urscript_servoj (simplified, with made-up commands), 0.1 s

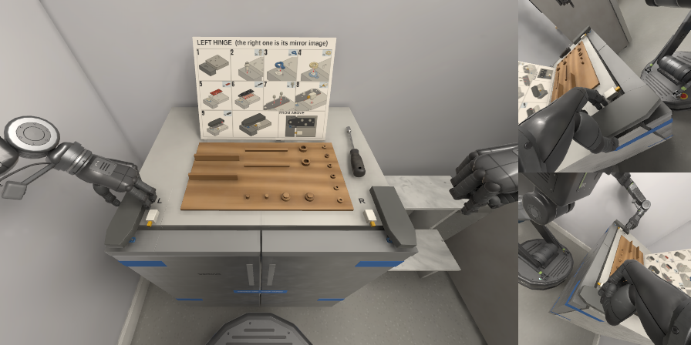R joints 95 92 -72 111 130 -89 -63, 317 -363 153, 0 0 -100, 3 100 0, 0, tips 21 44 80, 17 48 124, 6 43 75, -10 40 66, -22 39 59. L joints 81 74 -80 99 120 -72 -71, 414 320 19, 0 1 -100, 0 100 1, 66, tips 15 -6 124, 24 -86 125, 6 -87 125, -10 -41 60, -22 -40 54. Torso joints 225. Base. Head 0 43. Camera 126 0 468, 65 0 -76, 0 -100 0
right: servoj([1.6550, 1.6042, -1.2599, 1.9458, 2.2738, -1.5620, -1.1001])
right: rq_move(255)
right: set_thumb([0.021, 0.044, 0.080])
right: set_index([0.017, 0.048, 0.124])
right: set_middle([0.006, 0.043, 0.075])
right: set_ring([-0.010, 0.040, 0.066])
right: set_little([-0.022, 0.039, 0.059])
left: servoj([1.4208, 1.2927, -1.3973, 1.7361, 2.0876, -1.2647, -1.2420])
left: rq_move(81)
left: set_thumb([0.015, -0.006, 0.124])
left: set_index([0.024, -0.086, 0.125])
left: set_middle([0.006, -0.087, 0.125])
left: set_ring([-0.010, -0.041, 0.060])
left: set_little([-0.022, -0.040, 0.054])
set_torso([0.225])
set_base([0.000, 0.000, 0.0000])
set_head([0.0014, 0.7514])

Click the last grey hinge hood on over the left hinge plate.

left: rq_move(88)
left: set_thumb([0.015, -0.007, 0.124])
left: set_middle([0.006, -0.085, 0.125])
left: set_ring([-0.010, -0.041, 0.064])
left: set_little([-0.021, -0.039, 0.057])
set_base([0.000, 0.000, -0.0002])
